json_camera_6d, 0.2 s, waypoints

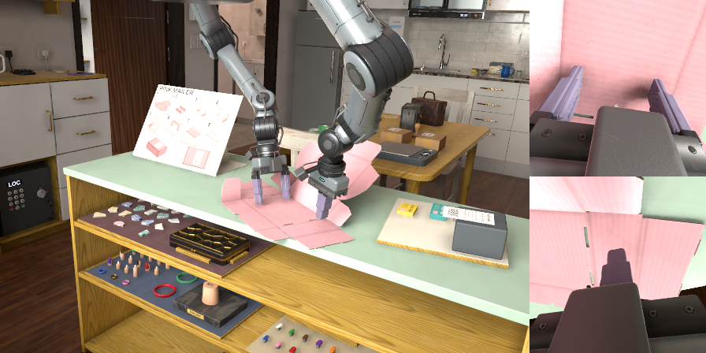R 150 96 1255, -11 88 47, 62 43 -66, 0. L 25 62 1434, 10 99 6, -87 12 -48, 84. Base. Camera 509, 4 -95 -30
{"right": {"position": [0.150, 0.096, 1.255], "rotation": [0.781, -0.220, 0.585, 0.616, 0.429, -0.661], "gripper": 0.000}, "left": {"position": [0.025, 0.062, 1.434], "rotation": [0.485, 0.002, -0.875, -0.869, 0.116, -0.481], "gripper": 0.084}, "base": [0.000, 0.000, 0.000]}

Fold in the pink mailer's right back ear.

{"right": {"position": [0.188, 0.106, 1.242], "rotation": [0.739, -0.233, 0.632, 0.653, 0.478, -0.587], "gripper": 0.000}, "left": {"position": [0.023, 0.070, 1.438], "rotation": [0.499, 0.002, -0.867, -0.862, 0.107, -0.495], "gripper": 0.085}, "base": [0.000, 0.000, 0.000]}
